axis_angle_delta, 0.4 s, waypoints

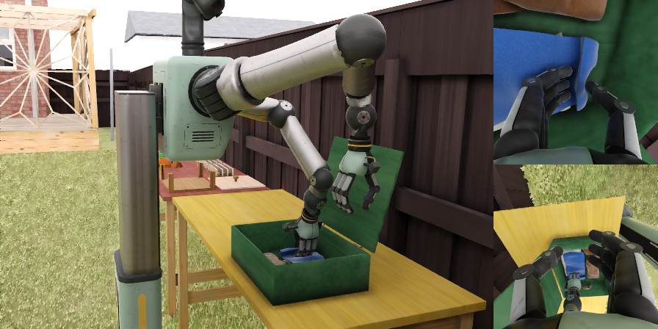R 426 -286 315, 0 0 -100, -100 2 0, 40, tips 0 -29 144, 23 29 147, 0 28 146, -23 28 146. L 468 122 41, 0 42 -91, 0 91 42, 25, tips 0 25 145, 23 -15 147, 0 -18 147, -23 -15 147. Base. Camera -236 -1306 634, 32 93 -18, 94 -33 1

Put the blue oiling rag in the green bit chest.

right position: 0.0 0.0 0.1; rotation: -0.32 0.20 -0.93 0.1; gripper: 4.0; thumb: 0.0 0.0 0.0; index: 0.0 0.0 0.0; middle: 0.0 0.0 0.0; ring: 0.0 0.1 0.0
left position: -0.1 0.8 -0.2; rotation: -1.00 0.01 0.00 11.9; gripper: 5.0; thumb: 0.0 1.0 0.0; index: 0.0 -1.9 0.0; middle: 0.0 -1.5 -0.1; ring: 0.0 -1.9 0.0
base: 0.0 0.0 0.0
